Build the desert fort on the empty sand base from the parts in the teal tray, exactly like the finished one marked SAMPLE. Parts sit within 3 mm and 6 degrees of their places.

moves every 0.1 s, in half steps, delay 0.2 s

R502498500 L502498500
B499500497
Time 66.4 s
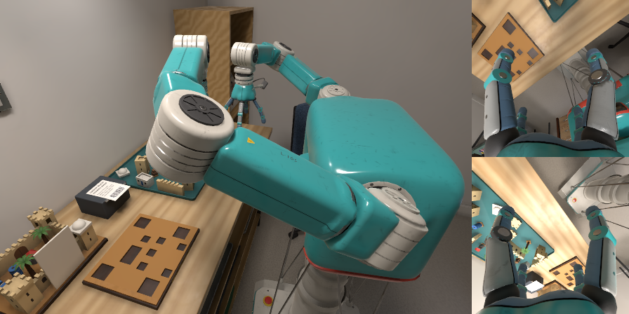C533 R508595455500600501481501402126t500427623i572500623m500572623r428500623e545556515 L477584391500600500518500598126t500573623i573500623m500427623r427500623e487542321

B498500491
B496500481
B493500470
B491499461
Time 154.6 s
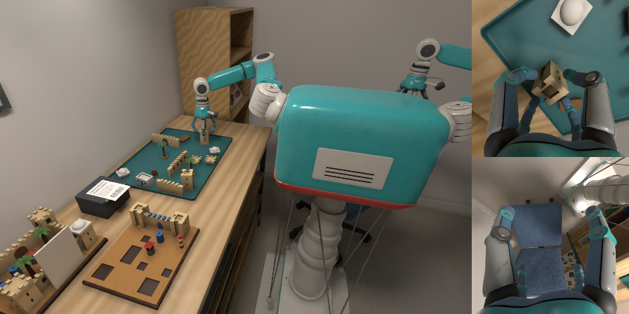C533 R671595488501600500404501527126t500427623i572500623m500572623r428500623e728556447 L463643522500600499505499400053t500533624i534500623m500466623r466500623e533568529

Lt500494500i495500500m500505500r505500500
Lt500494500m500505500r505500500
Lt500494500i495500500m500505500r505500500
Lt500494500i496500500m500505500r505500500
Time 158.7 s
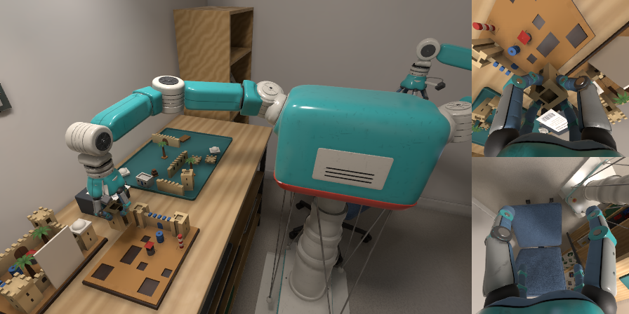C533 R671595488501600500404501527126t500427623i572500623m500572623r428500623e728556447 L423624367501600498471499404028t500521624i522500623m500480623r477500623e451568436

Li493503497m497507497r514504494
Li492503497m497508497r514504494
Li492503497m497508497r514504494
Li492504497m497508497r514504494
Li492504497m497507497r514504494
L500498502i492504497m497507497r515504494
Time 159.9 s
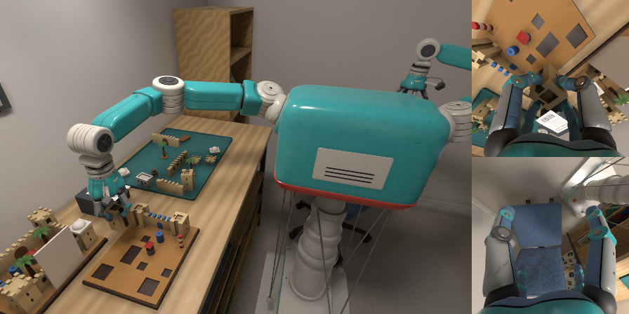C533 R671595488501600500404501527126t500427623i572500623m500572623r428500623e728556447 L423624368500600498471498404028t500521624i523500623m500479623r477500623e451568436

Li492504497m497507497r515504494 B458500500
Li492504497m497507497r515504494 B455500500
Li492504497m497507497r515504494 B459500500
Li492504497m497507498r515504494 B471500500
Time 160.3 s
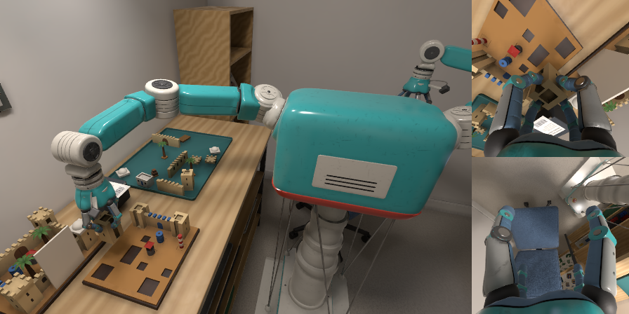C533 R668595476501600500404501526126t500427623i572500623m500572623r428500623e725556435 L420624356500600498471498404028t500521624i523500623m500479623r477500623e447568424

L500496502i492504497m497507498r515504494 B486500500
Li492504497m497507498r515504494
Li492504497m497507497r515504494
Li492504497m497507497r515504494
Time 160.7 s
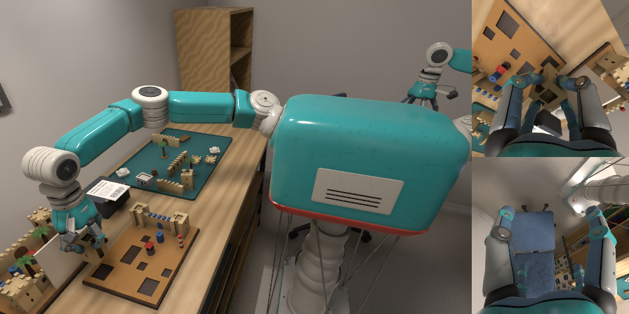C533 R664595464501600500404501526126t500427623i572500623m500572623r428500623e722556423 L417625344500600498471499404028t500521624i523500623m500479623r477500623e444568412

Li492504497m496507497r515504494
Li492504497m496507497r515504494
Li492504497m496507497r515504494
Lt499488495i493504497m496507498r515504494
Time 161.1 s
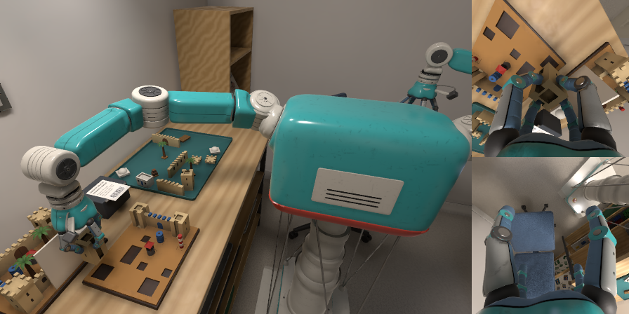C533 R664595464501600500404501526126t500427623i572500623m500572623r428500623e721556423 L417624344500600498471498404028t500521624i523500623m500479623r477500623e444568412

Lt499488495i493504497m496507498r515504494
Li493504497m496507497r515504493
L500500500i492504497m496507497r515504493
L500512500i492504497m496507497r515504493
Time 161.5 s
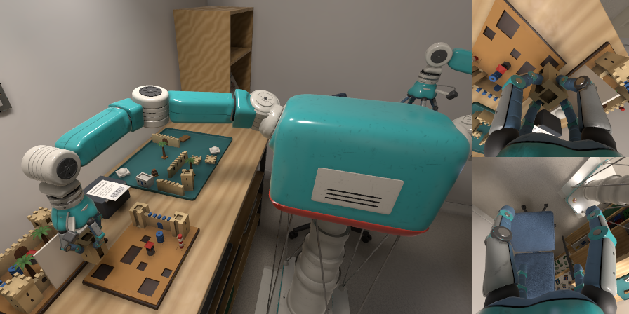C533 R665595464501600500404501526126t500427623i572500623m500572623r428500623e721556423 L417624344500600498471498404028t500521624i523500623m500479623r477500623e444568412

L500530498i492504497m496507497r515504494
L500548498i492504497m496507497r515504494
L500554500i492504497m496507497r515504494
L500546500i492504497m496507497r515504494
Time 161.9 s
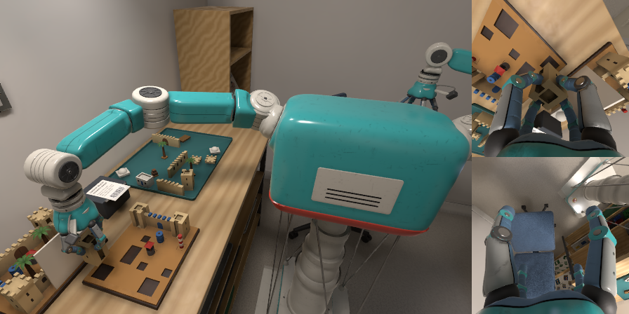C533 R665595464501600500404501526126t500427623i572500623m500572623r428500623e721556423 L417627344500600498471498404028t500521624i523500623m500479623r477500623e444569412

L500530500i492504497m496507497r515504494
L500514500i492504498m496507498r515504494
Li492504498m496507498r515504494
Li492504497m496507498r515504494
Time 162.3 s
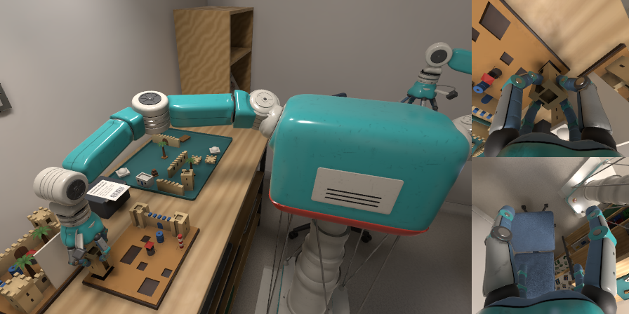C533 R665595464501600500404501526126t500427623i572500623m500572623r428500623e721556423 L417637344500600498471498404028t500521624i523500623m500479623r477500623e444573411

Lt499487494i492504497m496507497r515504494
L500498500i492504497m496507497r515504494
L498502502498496500500t499488494i492504497m496507497r515504494
L496506502496494499500i492504497m496507498r515504494
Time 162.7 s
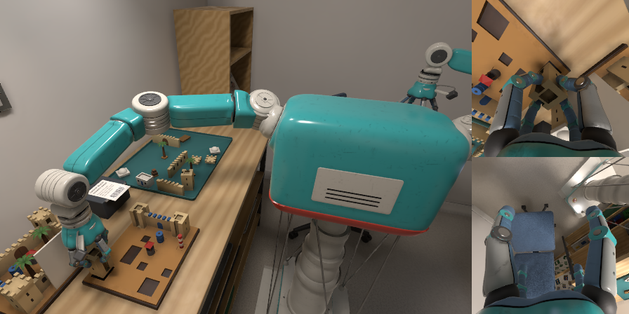C533 R665595464501600500404501526126t500427623i572500623m500572623r428500623e721556423 L417638344500600498471498404028t500521624i523500623m500479623r477500623e444573411

L498508500i492504497m496507498r515504494
L500508500i492504497m496507497r515504494
L500512500t499488495i492504497m496507497r515504494
L500516500i492504497m496507497r515504494
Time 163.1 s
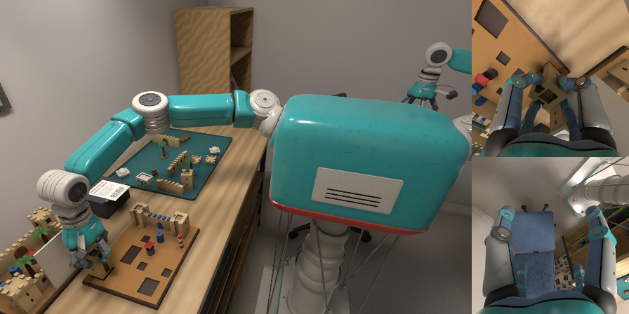C533 R665595464501600500404501526126t500427623i572500623m500572623r428500623e721556423 L416640344501600496473496404028t500521624i523500623m500479623r477500623e444573412

Li493504497m496507497r515504494
L500502500i493504497m496507497r515504494
Lt499487495i492504497m496508497r516504494
Li491504497m496507498r516504494
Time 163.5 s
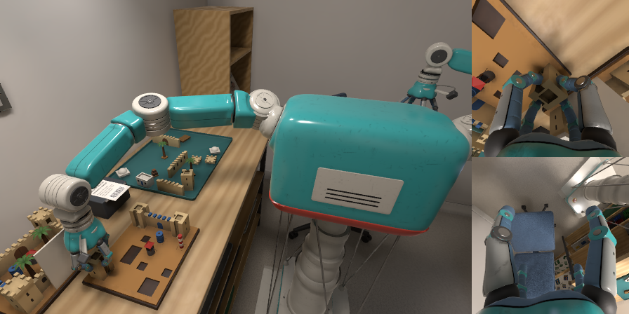C533 R665595464501600500404501526126t500427623i572500623m500572623r428500623e721556423 L416642344501600496473496404028t500521624i523500623m500479623r477500623e444574412

L500500500500500500500t500491496i494503498m497505498r511503496
Lt500497499i498501500m499502500r503501499
Lt500501500i501500500m500499500r499500500
Lt500502500i502500500m500497500r498500500
Lt500503500i504500500m500496500r497500500
Lt500505500i505500500m500495500r496500500
Lt500513499i513500500m500485500r487500499
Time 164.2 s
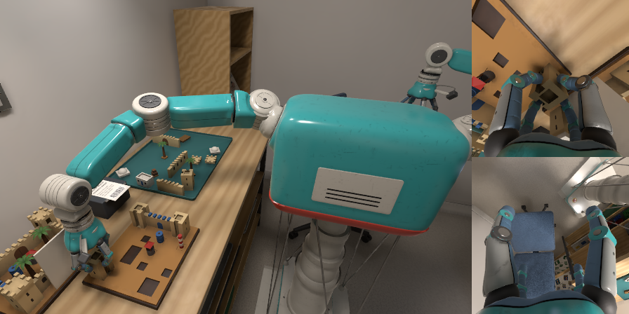C533 R665595464501600500404501526126t500427623i572500623m500572623r428500623e721556423 L417642344501600496473496404032t500523624i525500623m500478623r474500623e444574412

Lt500511499i509500500r490500500
Li506500500m500491500r494500500
Lm500497500r499500500
L500492500
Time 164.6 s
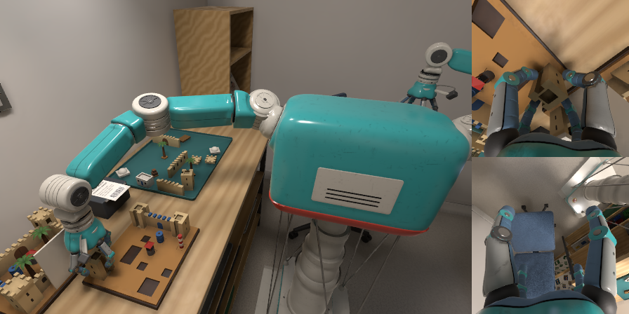C533 R665595464501600500404501526126t500427623i572500623m500572623r428500623e721556423 L416642344501600496473496404055t500534623i535500623m500466623r465500623e444574412

L500474500
L500450502t500495500i495500500m500504500r505500500
L501420510500498500500t500488500i488500500m500511500r512500500
L501400526500492500500t500488500i488500500m500511500r512500500
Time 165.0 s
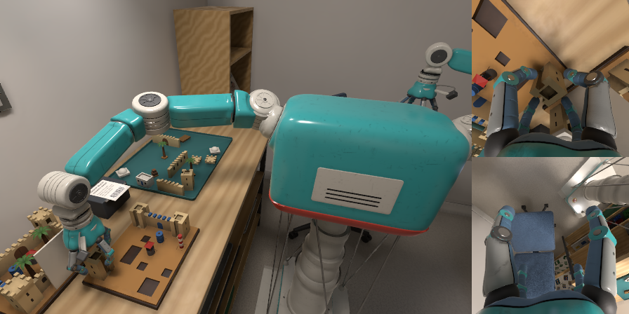C533 R665595464501600500404501526126t500427623i572500623m500572623r428500623e721556423 L416639344501600496474496404058t500536623i535500623m500464623r464500623e444573412

L501398558500484500500t500492500i493500500m500511500r511500500
L503412586500478500500t500496499i494500498m500506499r506500498
L505430604500476500500t500497500i497500500m500503500r503500500
L504446612502472500500t500497499i495500499m500503499r504500499
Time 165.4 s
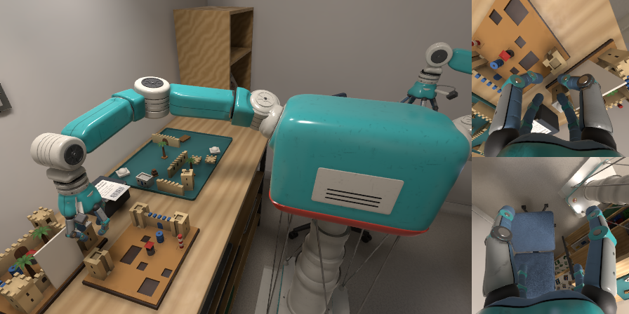C533 R665595464501600500404501526126t500427623i572500623m500572623r428500623e721556423 L417619353501600496482496402034t500524623i524500623m500476623r477500623e443565420

L505460618502470500500t500493498i491500497m500509497r509500497
L505472620502470500500t500498499i498500499m500502499r502500499
L506480622502470500500t500495499i494500498m500507498r506500498
L506486622500470500500t500503501i504500502m500496502r495500502
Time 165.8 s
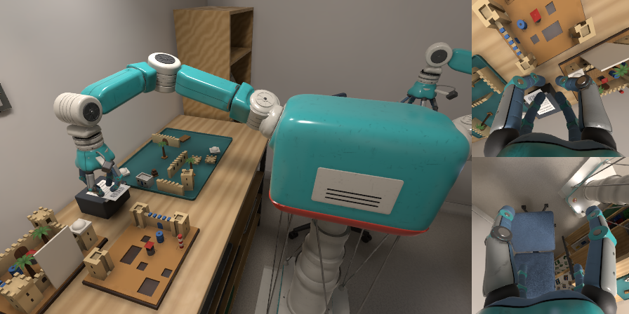C533 R665595464501600500404501526126t500427623i572500623m500572623r428500623e721556423 L417609378500600496502496400024t500519622i518500621m500481621r483500621e447554442

L506494624500470500500
L506500624502468500500r495500502
L506508622502468500500t500502501m500498501
L505516620502468500500
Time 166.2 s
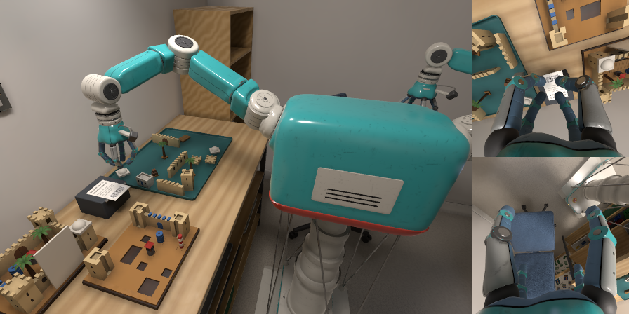C533 R665595464501600500404501526126t500427623i572500623m500572623r428500623e721556423 L418607405500600497525497403027t500520622i519500622m500480622r480500622e458545463

L505524620502470500500
L505534618500470500500
L505548614500472500500
L505562602502474502500
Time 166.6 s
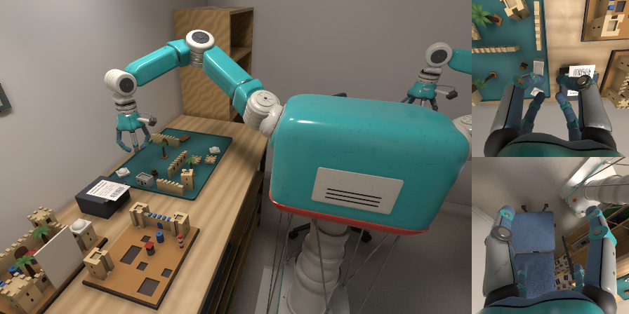C533 R665595464501600500404501526126t500427623i572500623m500572623r428500623e721556423 L419612431500600497546498411029t500521623i521500623m500479623r479500623e471543478

L504576580502478502500
L503580554502484500500
L500566528
L499544508
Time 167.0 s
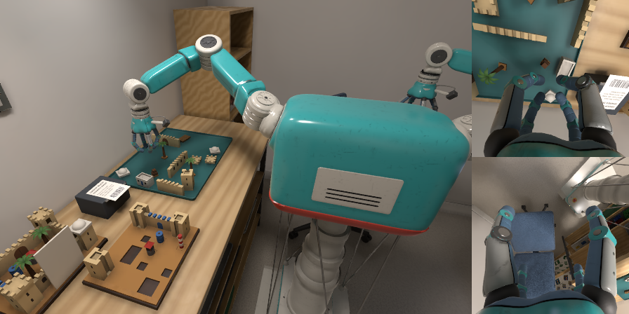C533 R665595465501600500404501526126t500427623i572500623m500572623r428500623e721556423 L420627451500600498561498421029t500521623i521500623m500479623r479500623e478547487

L500520500
hold
hold
L500498500
